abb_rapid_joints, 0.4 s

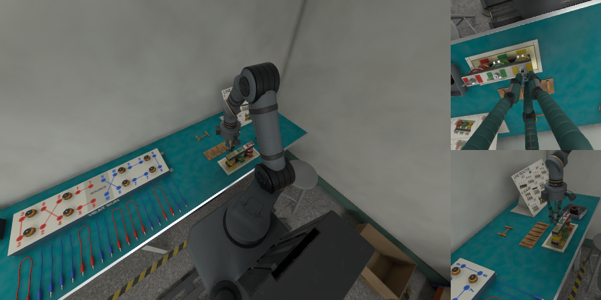R joints 72 -63 28 120 -9 37 -49, 425 -203 141, 0 1 -100, -49 87 0, 16. Torso joints 801. Camera 1 125 828, 50 -35 -79, -58 -82 0
MoveAbsJ [72.3,-62.5,28.3,119.6,-8.9,37.0,-49.0], vmax, fine, tool0;
g_MoveTo 16.3;
Set_torso [801.4];

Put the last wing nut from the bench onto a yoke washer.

MoveAbsJ [72.5,-62.0,29.4,119.0,-9.2,36.2,-52.7], vmax, fine, tool0;
g_MoveTo 0.0;
